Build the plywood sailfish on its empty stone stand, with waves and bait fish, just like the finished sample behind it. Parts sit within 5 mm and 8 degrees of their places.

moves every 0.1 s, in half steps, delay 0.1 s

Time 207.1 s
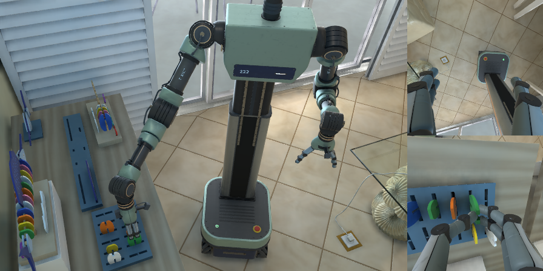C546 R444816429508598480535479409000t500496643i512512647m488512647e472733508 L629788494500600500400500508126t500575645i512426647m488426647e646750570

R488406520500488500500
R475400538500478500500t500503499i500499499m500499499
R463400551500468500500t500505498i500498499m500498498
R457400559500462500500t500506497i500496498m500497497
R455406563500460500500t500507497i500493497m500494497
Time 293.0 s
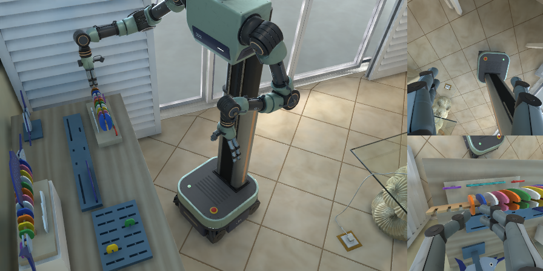C546 R371789623508597478530476408016t500483646i512516647m488516647e438728670 L534788513500600500435500576126t500575645i512426647m488426647e599750553

R486522410502556500500
R484552402502562500500
R484554404502562500500
R485546418502554502500
R491538432502544502500
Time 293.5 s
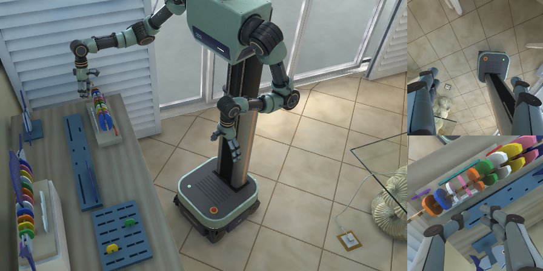C546 R366796601498598478482478404017t500483646i512516647m488516647e439738648 L534788512500600500435500576126t500575645i512426647m488426647e599750553

R497520462502524502500
R500506486
R500498502500502502500
hold
R502498502
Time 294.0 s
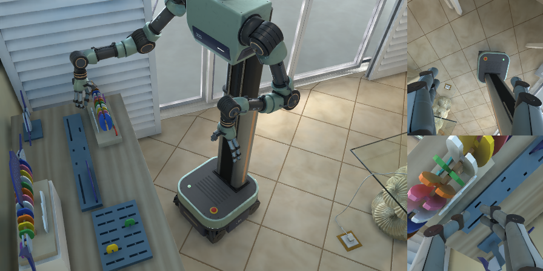C546 R365800594493598480468479408017t500483646i512516647m488516647e440739642 L534788512500600500435500576126t500575645i512426647m488426647e600750553

hold
hold
B501501503
B506504511
B512510524
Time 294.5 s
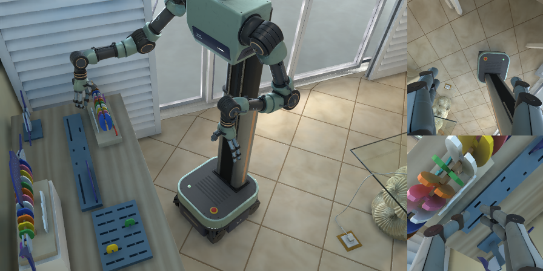C546 R365800591494598480469479407017t500483646i512516647m488516647e439739640 L535788512500600500434500576126t500575645i512426647m488426647e600750553

B519515537
B525521549
B530525559
B533529568
B535531574
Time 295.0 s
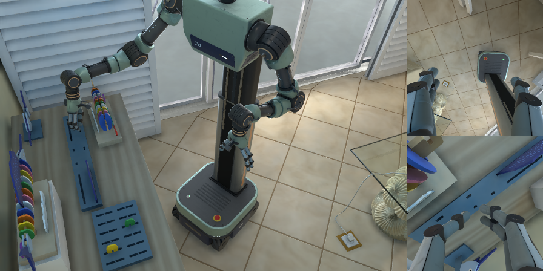C546 R368801543497598479486479403017t500482646i512516647m488516647e432739605 L549788495500600500422500563126t500575645i512426647m488426647e606750547

R504496504500500500500 B538533580
B539534582
B538534580
B537534579
B535531574
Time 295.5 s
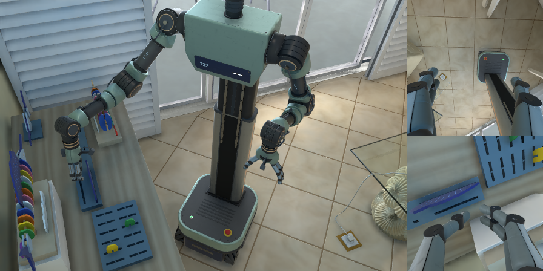C546 R390801471504598480514479403017t500482646i512516647m488516647e434739548 L577788475500600500408500538126t500575645i512426647m488426647e617750542

B533528568
B528524559
B523520549
B518515537
B512509524
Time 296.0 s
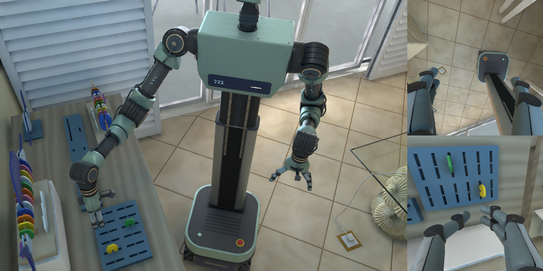C546 R418800425507598481532479408017t500482646i512516647m488516647e445739510 L601788467500600500402500519126t500575645i512426647m488426647e626749541

B506504511
hold
hold
hold
hold
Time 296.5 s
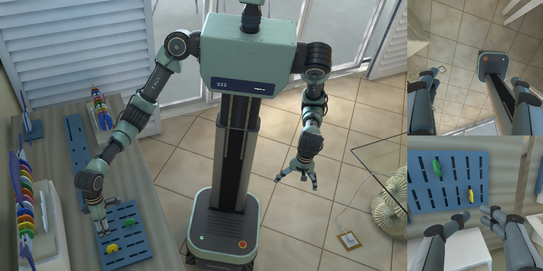C546 R420800422508598480534479408017t500482646i512516647m488516647e446739507 L602788467500600500402500517126t500575645i512426647m488426647e627750540

hold
hold
hold
hold
hold
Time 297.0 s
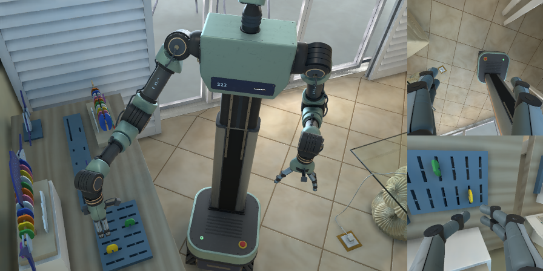C546 R420800421508598481534479408017t500482646i512516647m488516647e446739506 L602788467500600500402500517126t500575645i512426647m488426647e626750540

hold
R506526498
R512556494
R516580494
R514586494
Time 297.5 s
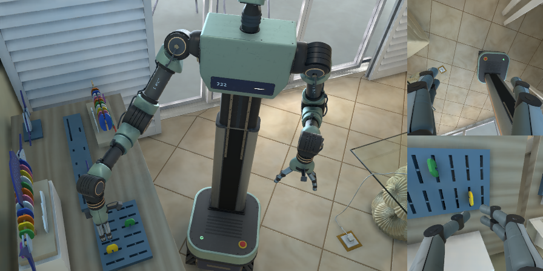C546 R422810421508598481534479408017t500482646i512516647m488516647e450739503 L602788467500600500402500517126t500575645i512426647m488426647e626750540

R510578496
R506564500
R500544504
R500530508
R500514506
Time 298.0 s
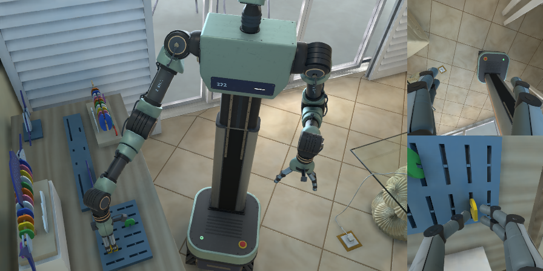C546 R423826420508598481534479408017t500482646i512516647m488516647e453737496 L602788467500600500402500517126t500575645i512426647m488426647e626750540

hold
hold
hold
Rt500515496i500495500m500495500
hold
hold
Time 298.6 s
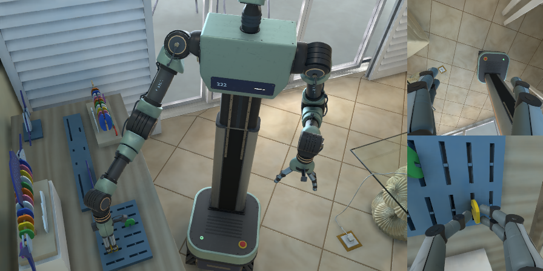C546 R423827421508598481534479408004t500493643i512513647m488514647e453737496 L602788467500600500402500517126t500575645i512426647m488426647e626750540

Rt500507498m500497499
Rt500509497i500495498m500495498
Rt500510496i500493497m500493497
Ri500491496m500490497
R500498502500498500500i500489495m500488496
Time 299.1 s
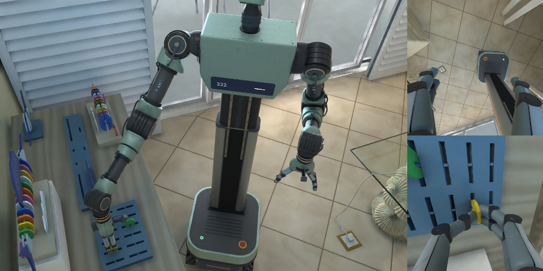C546 R423827421508598481534479408001t500496643i512514647m488514647e453737496 L602788467500600500402500517126t500575645i512426647m488426647e626750540

Ri500487494m500486495
Ri500485494m500484494
hold
hold
hold
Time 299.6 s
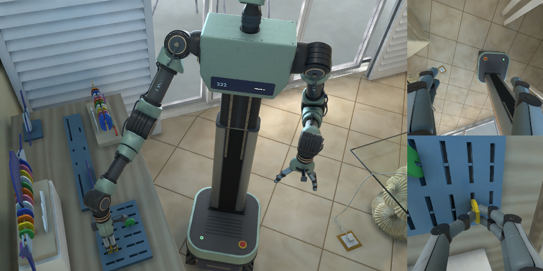C546 R423827421508598481535479409000t500494644i512512647m488512647e453737496 L602788467500600500402500517126t500575645i512426647m488426647e626750540

hold
hold
R500500502
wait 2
R500466502
R500432504500498500500
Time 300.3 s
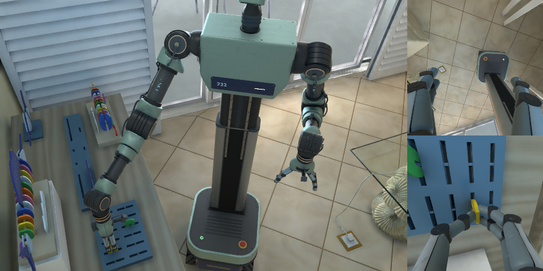C546 R423825421508598481535479409000t500494644i512512647m488511647e453738497 L602788467500600500402500517126t500575645i512426647m488426647e626750540

R500402516500480500500
R503394534500460500500
R503388550500442500500
R503390558500432500500
R503390560500426500500
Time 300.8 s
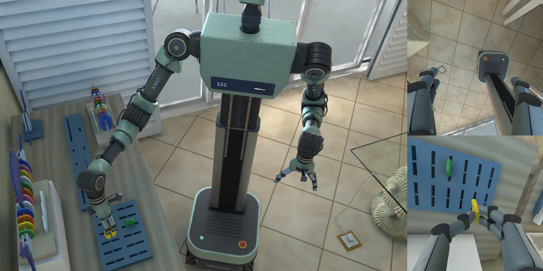C546 R423798429514598485566479428000t500494644i512512647m488511647e444740513 L602788467500600500402500517126t500575645i512426647m488426647e626750540

R503396556500428498500
R503402552500432498500
R503420542500446498500
R504454526500468500500
hold
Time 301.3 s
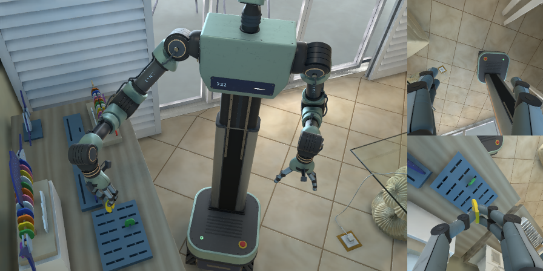C546 R424778441519598493592479468000t500494644i512512647m488511647e433733521 L602788467500600500402500517126t500575645i512426647m488426647e626750540

R502496502
R500498500502500498500
hold
hold
hold
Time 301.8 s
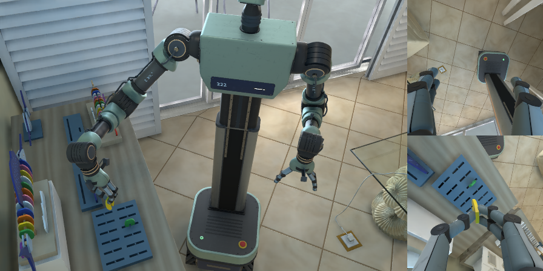C546 R424778441520598494593479469000t500494644i512512647m488511647e433733520 L602788467500600500402500517126t500575645i512426647m488426647e626750540

B498498495
B495494485
B491489473
B488484463
R496498508498500500500 B484479452
